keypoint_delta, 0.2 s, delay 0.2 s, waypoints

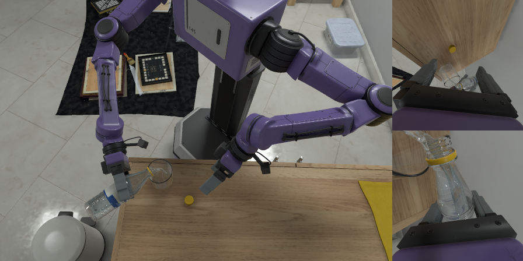R -188 753 200, 31 28 -91, 6 -96 -27, 65. L 58 720 244, -52 80 -31, -36 -53 -77, 94. Camera 860, 2 87 49, 100 -2 0

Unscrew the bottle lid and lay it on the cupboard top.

R502493502490489492501499503 L500500500
